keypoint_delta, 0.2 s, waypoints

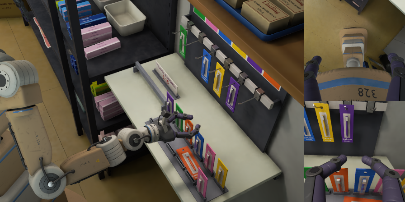R 147 941 780, 87 19 45, 46 0 -89, 28, tips 0 -23 146, 0 22 146. L -472 687 1048, 0 100 0, 89 0 -45, 126, tips 0 75 146, 0 -74 147. Base. Camera 1124, 1 73 68, 100 -1 0

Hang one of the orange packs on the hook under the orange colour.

R461530508502497497499497505t500501500i500500500 B500500500
